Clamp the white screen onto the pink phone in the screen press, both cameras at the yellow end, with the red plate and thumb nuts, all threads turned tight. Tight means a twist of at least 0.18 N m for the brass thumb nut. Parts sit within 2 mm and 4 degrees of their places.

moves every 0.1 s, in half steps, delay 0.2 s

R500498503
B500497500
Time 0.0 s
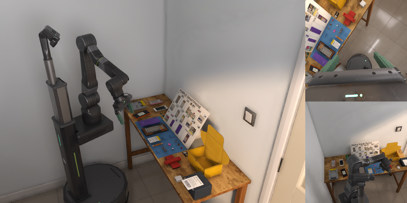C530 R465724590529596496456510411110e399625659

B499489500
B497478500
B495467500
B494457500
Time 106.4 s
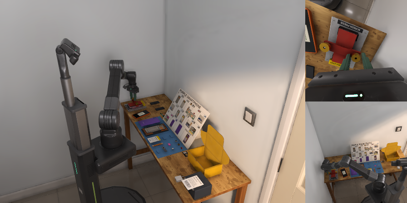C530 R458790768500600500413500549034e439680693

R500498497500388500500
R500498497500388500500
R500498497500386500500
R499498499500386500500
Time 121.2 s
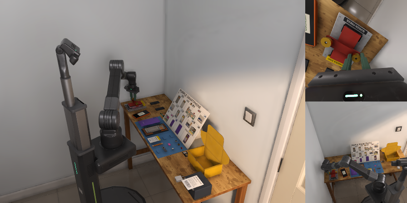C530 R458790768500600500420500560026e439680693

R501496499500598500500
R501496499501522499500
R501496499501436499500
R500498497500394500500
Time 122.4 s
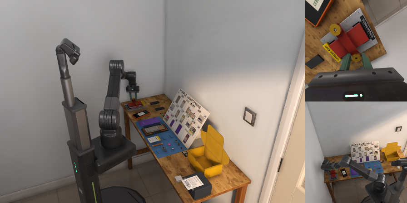C530 R459790768500600500400500499034e439680693

R500498497500388500500
R500496497500388500500
R500498497500386500500
R500498497500386500500
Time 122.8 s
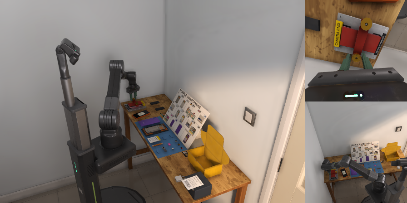C530 R459790768500600500442500419034e439680693

R500498497500388500485
R500496497500388500500
R500498497500394500500
R499498499501432501500
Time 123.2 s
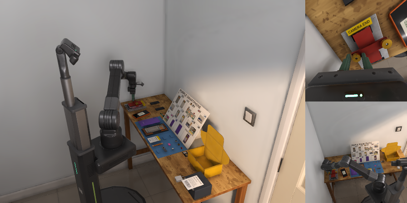C530 R459790768500600499511499401034e439680693

hold
hold
hold
hold
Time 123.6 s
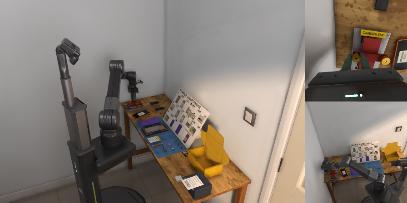C530 R459790768500600499558500419026e439680693

R499498499501500499504
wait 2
R499498499500546500500
R499498499501592501500
R499498499501612501500
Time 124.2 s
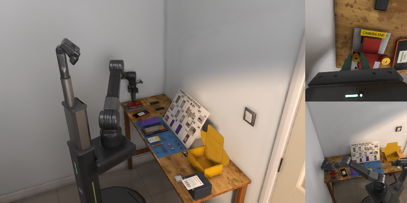C530 R459790768500600500555500417026e439680693

R499498499500614500500
R499496499500616500500
R499496499500616500500
R499496499501614499500
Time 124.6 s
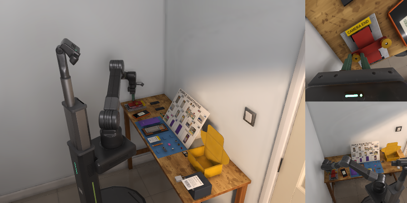C530 R459790768500600500488500401026e439680693

R499496499501614499500
R500496500501616501500
R500496500501616501500
R500496500501614499500
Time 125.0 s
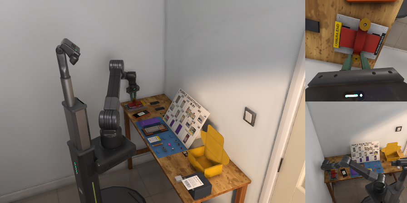C530 R459790768500600499413500451026e439680693

R500496500501614499500
R500496500501614499500
R500496500501616499500
R500496500501616499500
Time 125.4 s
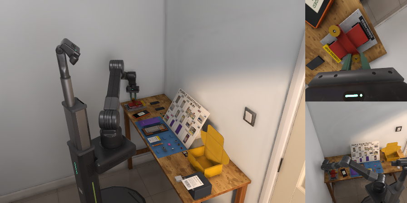C530 R458790768500600499402500522026e439680693

R500496500501614499510
R500496500501614499508
R501496499501600499500
R501496499500522500500
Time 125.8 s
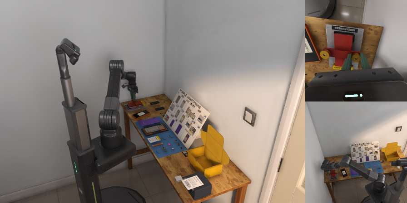C530 R458790768500600500451500587026e439680693

R501496499500436500500
R500498497500396500500
R500498497500388500500
R500498497500386500500
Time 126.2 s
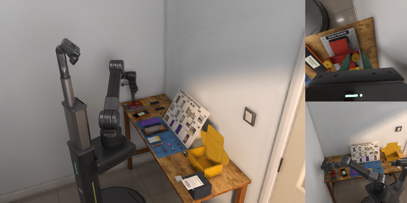C530 R458790768500600500458500591034e439680693

R500498497500386500500
R500498497500388500500
R500498497500388500500
R500498497500386500500
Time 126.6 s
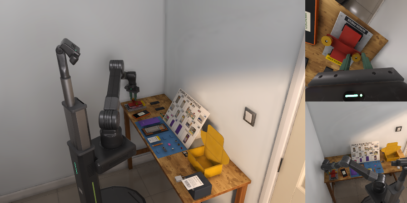C530 R459790768500600500405500530034e439680693

R499498499500386500500
R499498499500388500500
R500498497500388500500
R500498497500386500500
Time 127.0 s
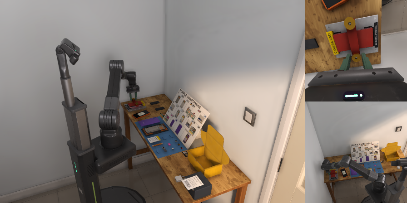C530 R458790768500600500409500458034e439680693

R500496497500386500500
R500496497500388500500
R500498497500388500485
R500498497500386500500
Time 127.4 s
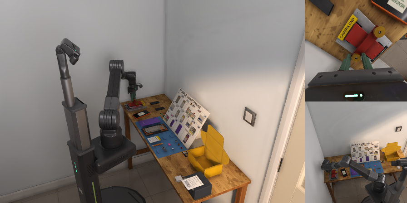C530 R458790768500600500480500402034e439680693

R500498497500402500500
R499498499501480501500
R499498499501564501500
R499498499500606500500
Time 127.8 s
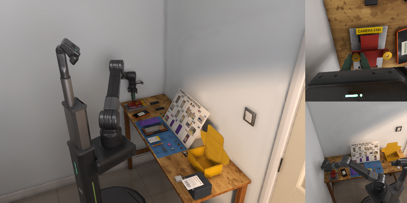C530 R458790768500600500549500413025e439680693

R499498499500612500500
R499498499500612500500
R499498499501614499500
R499498499501614499500
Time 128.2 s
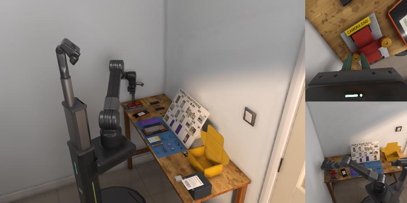C530 R458790768500600500487500401025e439680693

R500498500500612500500
R500498500501612501500
R500498500503614500500
R500498500501614499500
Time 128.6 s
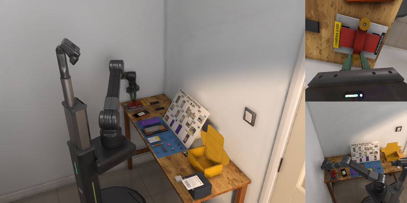C530 R458790768500600499418500443025e439680693

R500498500500614500500
R500498500500612500500
R500498500501612499500
R500498500501614499500
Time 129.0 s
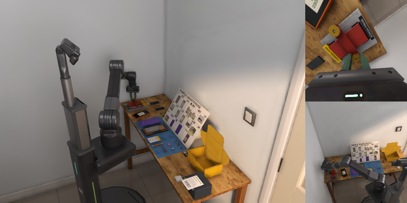C530 R458790768500600499403500523025e439680693

R500496500501614499510
R501496499501614499509
R501496499501598499500
R501498499500522500500
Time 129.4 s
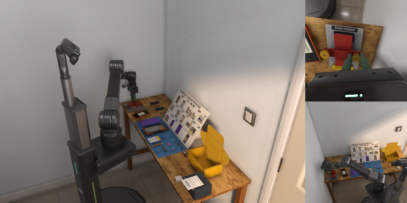C530 R458790768500600500452500588025e439680693

R500498497500438500500
R500498497500398500500
R497496497500390500500
R499498499500390500500
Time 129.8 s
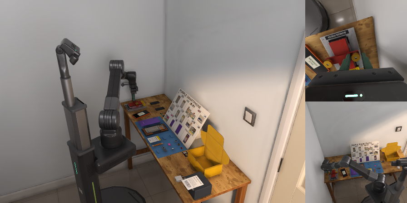C530 R459790768500600500469500595034e439680693

R500498497500390500500
R500498497500390500500
R500498497500390500500
R500498497500390500500
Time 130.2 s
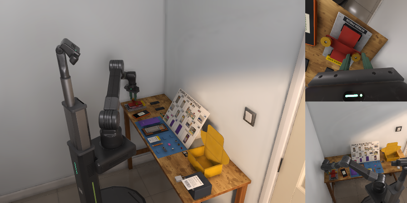C530 R458790768500600500410500543034e439680693

R500498497500390500500
R500498497500390500500
R500498497500390500500
R500498497500392500500
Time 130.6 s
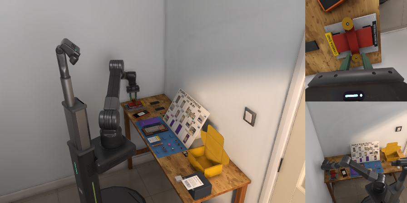C530 R458790768500600500407500464034e439680693

R500498497500392500500
R499498499500390500500
R499498499500390500481
R500498497500390500500
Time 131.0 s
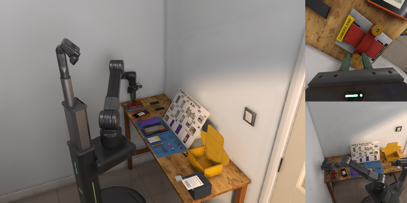C530 R459790768500600500462500408034e439680693

R500496497500398500500
R500496497500436500500
R499498499501476501500
hold
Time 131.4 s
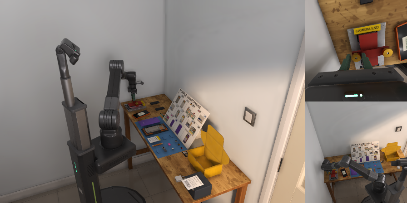C530 R459790768500600499545499411025e439680693

hold
hold
hold
R499498499501540499500
R499498499501582499500
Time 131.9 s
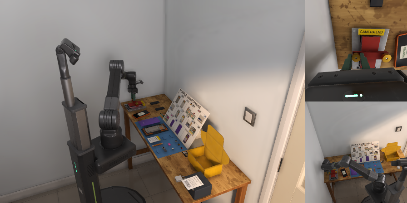C530 R458790768500600500549500413025e439680693

R499496499500600500500
R499496499500600500500
R499496499500600500500
R499496499500602500500
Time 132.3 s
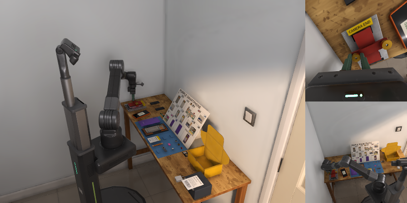C530 R459790768500600500495500400025e439680693

R499496499501602499500
R500496500501602499500
R500496500503602500500
R500496500501604501500
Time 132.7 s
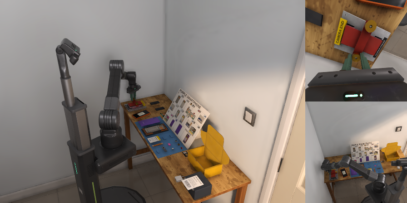C530 R458790768500600499429500429025e439680693

R500496497500604500500
R500496497500604500500
R500496497500602500500
R500498497500602500500
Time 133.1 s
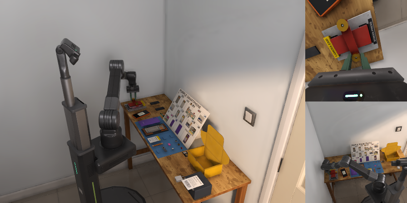C530 R458790768500600500400500496026e439680693

R500498497500604500500
R500498497500596500500
R500498497501560499500
R499498499501526499500
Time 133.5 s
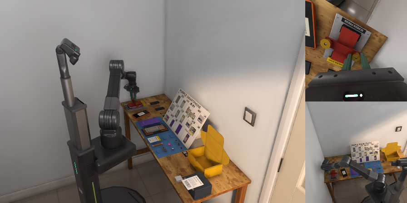C530 R459790768500600500423500564026e439680693

hold
hold
R499498499501530501500
R500498497501560501500
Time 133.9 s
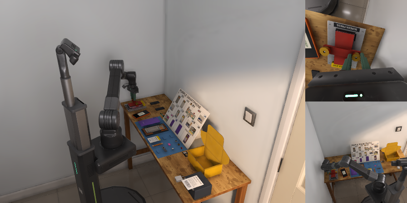C530 R459790768501600500436500577025e439680693

R500498497500572500500
R499498499500570500500
R499498499500564500500
R499498499500552500511
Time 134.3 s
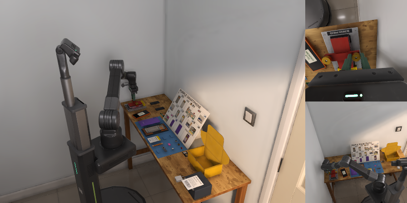C530 R459790768500600500476500597026e439680693

R499498499501532501500
hold
hold
hold
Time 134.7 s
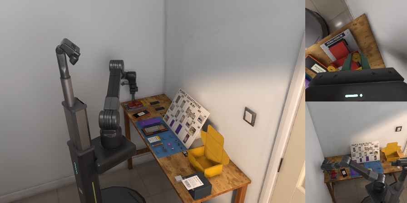C530 R458790768500600500501500600033e439680693

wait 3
R500484497500484500500
R502470493500468500500
R512466466501462499500
R525472439500462500500
